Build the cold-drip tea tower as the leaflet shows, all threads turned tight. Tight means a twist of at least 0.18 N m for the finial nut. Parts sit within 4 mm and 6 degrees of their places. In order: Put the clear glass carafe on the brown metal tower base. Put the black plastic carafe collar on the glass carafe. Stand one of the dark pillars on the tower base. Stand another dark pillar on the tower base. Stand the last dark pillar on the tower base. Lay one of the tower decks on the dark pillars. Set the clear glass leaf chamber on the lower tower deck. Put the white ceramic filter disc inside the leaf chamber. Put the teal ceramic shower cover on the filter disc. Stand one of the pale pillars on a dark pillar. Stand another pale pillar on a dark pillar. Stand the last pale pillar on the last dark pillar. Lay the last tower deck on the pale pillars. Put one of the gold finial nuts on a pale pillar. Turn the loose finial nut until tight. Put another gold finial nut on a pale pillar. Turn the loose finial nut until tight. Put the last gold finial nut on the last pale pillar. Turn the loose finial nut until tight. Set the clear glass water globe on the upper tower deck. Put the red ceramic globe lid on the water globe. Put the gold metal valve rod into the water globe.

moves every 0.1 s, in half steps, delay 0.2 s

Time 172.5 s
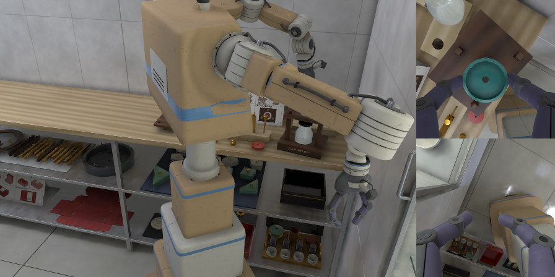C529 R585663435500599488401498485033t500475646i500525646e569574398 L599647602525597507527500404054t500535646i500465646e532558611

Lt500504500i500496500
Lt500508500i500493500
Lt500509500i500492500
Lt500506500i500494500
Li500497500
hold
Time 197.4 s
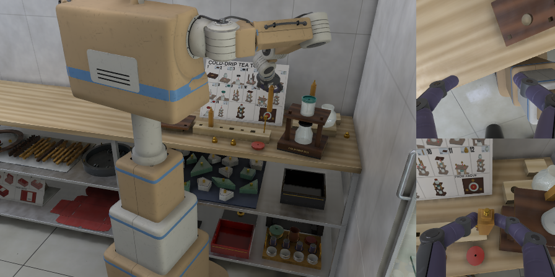C529 R565640609527570565592500461013t500485645i500515646e574558520 L411642643507599509582500442073t500545646i500456647e357552639

R560478471
R537508483
R515522493500502500500
R503514497
hold
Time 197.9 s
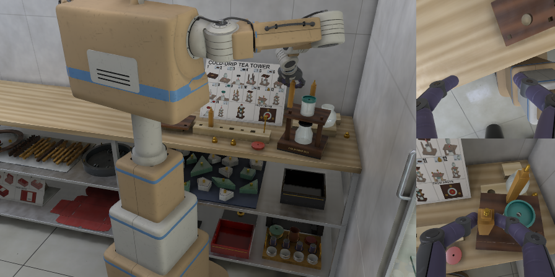C529 R581635602530570564591500458013t500485645i500515646e576558510 L411642643507599509582500442073t500545646i500456647e357552639

hold
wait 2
R497496499
R496496499
hold
hold
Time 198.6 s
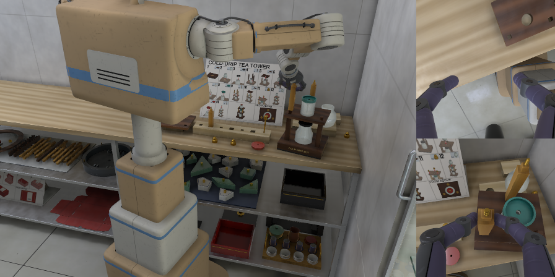C529 R581636602530570564590501457013t500485645i500515646e576558510 L411642643507599509582500442073t500545646i500456647e357552639

hold
R498498501499500498500
R497502505499502498500
R497504505497502499500
R499506503497502499500
R499508498
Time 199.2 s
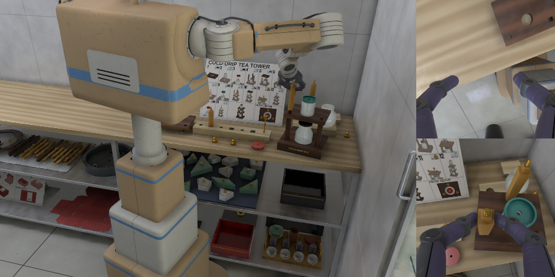C529 R581637603531570564590500456013t500485645i500515646e576558512 L411642643507599509582500442073t500545646i500456647e357552639

R499510496
R499510496
R499508498
R497508499
R497510499
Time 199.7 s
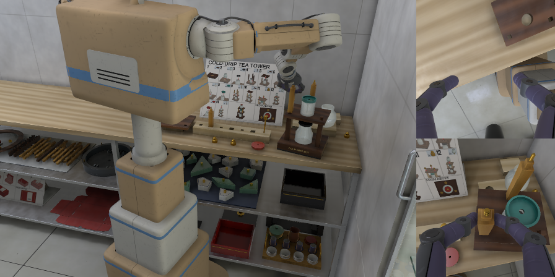C529 R581640603532571563590499456013t500485645i500515646e575560513 L411642643507599509582500442073t500545646i500456647e357552639

R499510498
hold
R499496498
R499496498
R499498498
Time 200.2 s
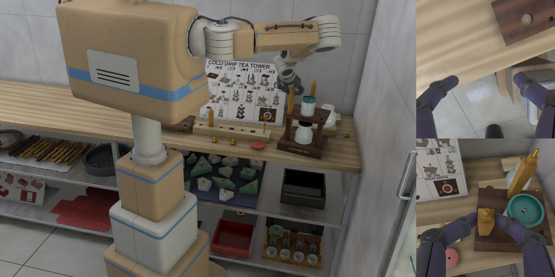C529 R581642603532571563590499456013t500485645i500515646e575561514 L411642643507599509582500442073t500545646i500456647e357552639

hold
hold
hold
Rt500518491i500472486
Rt500506498i500490497
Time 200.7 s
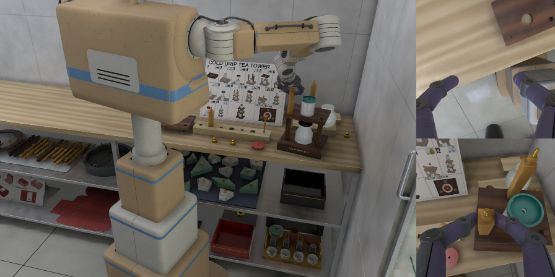C529 R581642603532571563590499456014t500484645i500515646e575561514 L411642643507599509582500442073t500545646i500456647e357552639

Rt500499500i500501500
Rt500497500i500503500
Rt500496500i500505500
Rt500490500i500510500
R499496498
Rt500494500i500506500
hold
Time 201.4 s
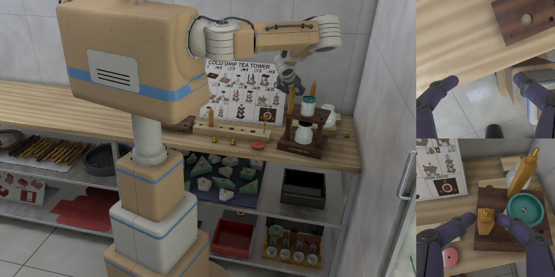C529 R581642603532571563590499456032t500475645i500524646e575561514 L411642643507599509582500442073t500545646i500456647e357552639

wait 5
R496494495
R490480482
R483464468
R476456460
R468456460
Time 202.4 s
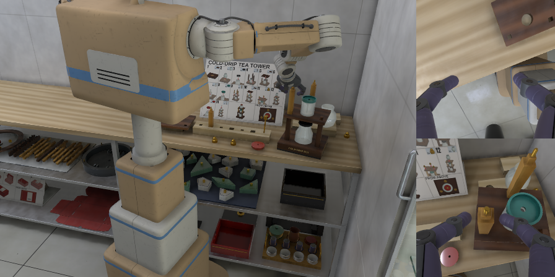C529 R580639601532571563590499456036t500473645i500526646e576559510 L411642643507599509582500442073t500545646i500456647e357552639

R451478481500498500500
R434508504500496500500
R415530523500494500500
R405538530500494500500e482518595
R403540531500494500500e473522602
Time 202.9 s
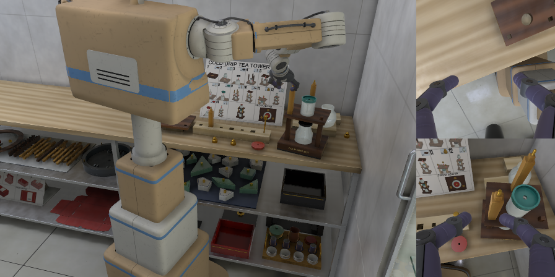C529 R567635597531571564590499457036t500473645i500526646e575558514 L411642643507599509582500442073t500545646i500456647e357552639

R402540529500492500500e466526598
R403540531501492502500e456532593
R401540532501494502500
R401542532500494500500
R402540529500492500500
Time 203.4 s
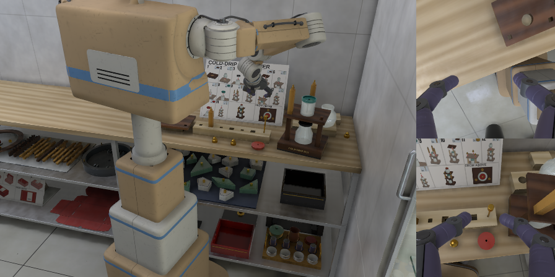C529 R542646606526571566593499463036t500473645i500526646e565566539 L411643643507599509582500442073t500545646i500456647e357552639

R402540529501492502500
R404540528501494502500
R402540529500494500500
R406538528500494500500
R410538526502494499500
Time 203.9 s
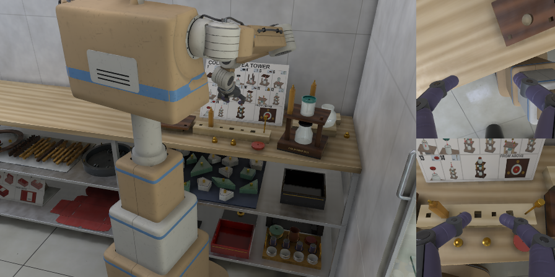C529 R516658614522571567595500469036t500473645i500526646e547579557 L411642643507599509582500442073t500545646i500456647e357552639

R415534524503494501500
R434526518501494502500
R455516511
R479506505
hold
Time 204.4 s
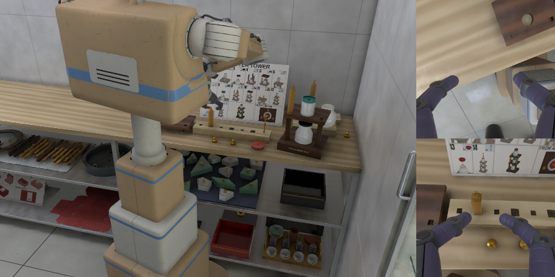C529 R495667621519571568596500473036t500473645i500526646e530587563 L410643643507599509582500442073t500545646i500456647e358552639

hold
R501498496
hold
hold
hold
R503498495
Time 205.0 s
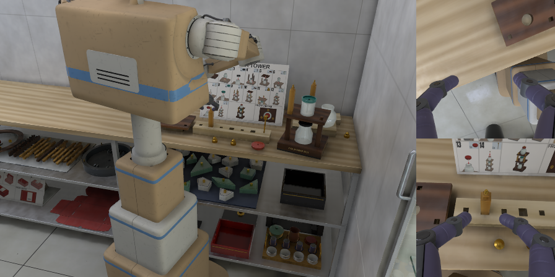C529 R494668622519571568596500473036t500473645i500526646e529587564 L411643643507599509582500442073t500545646i500456647e358552639

hold
hold
hold
R506514517t500501500i500496499
R512532536t500510498i500484496
R514540546502498499500t500503500i500495499
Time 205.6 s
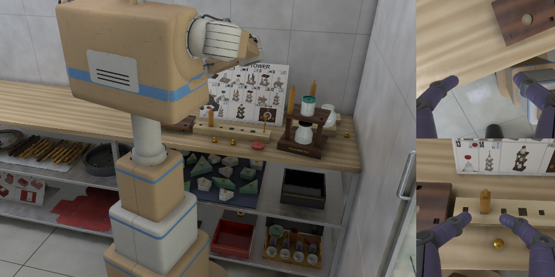C529 R494668622518571568596500473036t500473645i500526646e529587564 L411643643507599509582500442073t500545646i500456647e358552639

R514542546t500513496i500482494e473520501
R511536539t500497501i500507502e481530494
R507528527t500496502e486530490
R504514513i500512504e492518494
Re495508497
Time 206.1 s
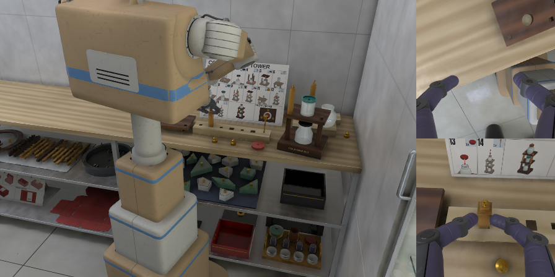C529 R497679634519571568596500474017t500481644i500515644e523592564 L411643643507599509582500442073t500545646i500456647e358552639

R501498497500500500500i500502501
hold
hold
hold
hold
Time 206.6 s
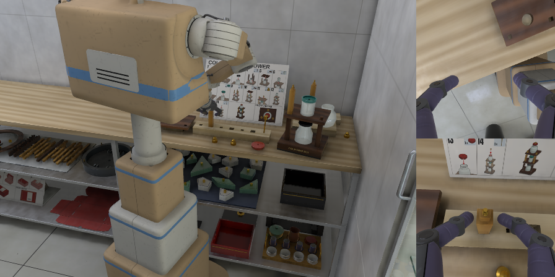C529 R497681635519571568597500474031t500476646i500524647e523593563 L411643643507599509582500442073t500545646i500456647e358552639

hold
hold
hold
hold
hold
